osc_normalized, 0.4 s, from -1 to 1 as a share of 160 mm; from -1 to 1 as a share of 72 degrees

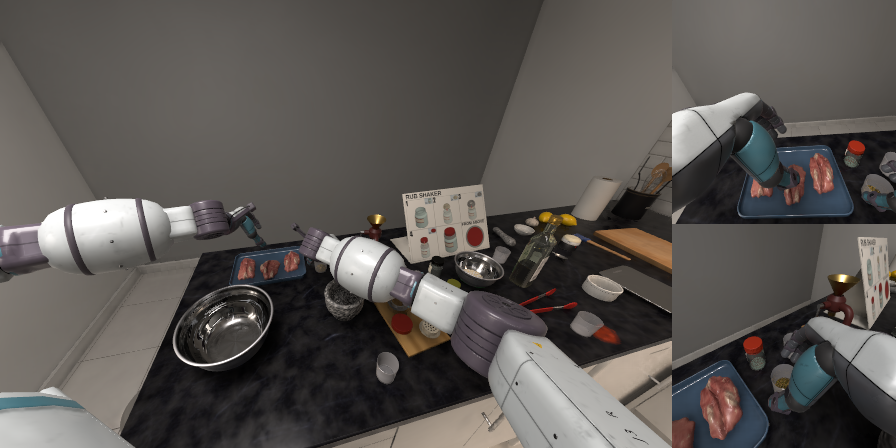R 767 351 987, 21 46 -86, 92 -40 1, 73, tips 21 11 154, 30 104 155, 6 105 154. L 655 533 1113, 45 -19 -87, -64 -75 -17, 73, tips 22 -11 154, 30 -105 155, 6 -104 155. Base. Camera 136 33 1555, 80 31 -51, 37 -93 0

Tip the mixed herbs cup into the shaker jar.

[0.019, 0.035, -0.168, 0.000, 0.001, 0.003, -0.23, 0.000, 0.000, 0.000, 0.000, 0.000, 0.000, 0.000, 0.000, 0.000, 0.000, 0.000, 0.000, 0.000, 0.000, 0.000, -0.23, 0.000, 0.000, 0.000, 0.000, 0.000, 0.000, 0.000, 0.000, 0.000, 0.000, 0.000, 0.000]
